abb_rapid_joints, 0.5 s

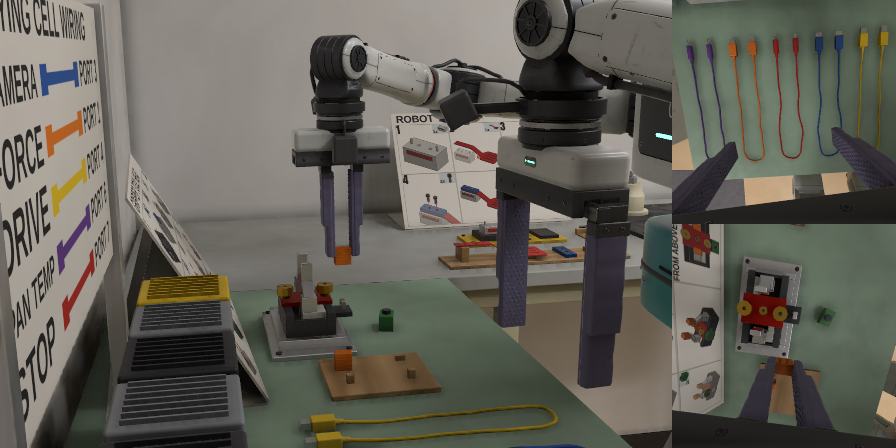R joints 92 40 -79 88 91 -102 133, 510 -217 152, 0 1 -100, -100 -9 0, 23. L joints 103 58 -84 120 -75 101 -107, 373 240 180, 0 0 -100, 17 -99 0, 128. Torso joints 330. Base. Camera 596 852 420, -7 -97 -21, -100 8 -2
T_ROB_R: MoveAbsJ [92.0,39.7,-79.1,87.5,91.5,-102.1,133.0], vmax, fine, tool0;
T_ROB_R: g_MoveTo 22.5;
T_ROB_L: MoveAbsJ [103.0,58.4,-84.1,120.1,-75.4,100.9,-106.7], vmax, fine, tool0;
T_ROB_L: g_MoveTo 128.0;
Set_torso [329.7];
Set_base [0.0,0.0,0.0];

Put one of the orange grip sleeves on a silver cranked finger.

T_ROB_R: MoveAbsJ [92.9,40.9,-78.7,69.8,87.4,-103.1,113.6], vmax, fine, tool0;
T_ROB_R: g_MoveTo 11.2;
